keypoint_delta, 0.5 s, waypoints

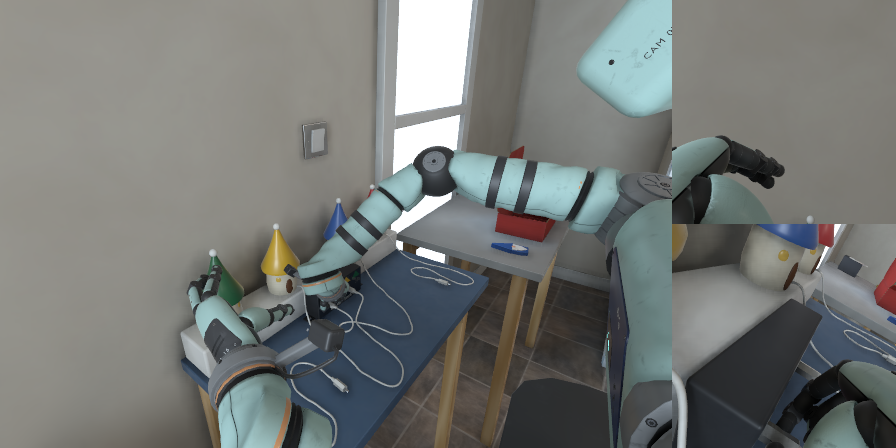R -27 502 684, -25 94 22, 66 0 75, 2, tips 15 28 91, 16 47 92, 5 37 53. L -110 233 350, 13 22 97, 89 40 -21, 81, tips 13 10 103, 18 -89 104, 3 -89 105. Base. Camera 533, -1 39 92, 100 3 0

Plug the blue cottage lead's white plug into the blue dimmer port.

R517493486497501497503501504t499499499i499501499m500500501 L501500500499500500499499500 B500500500
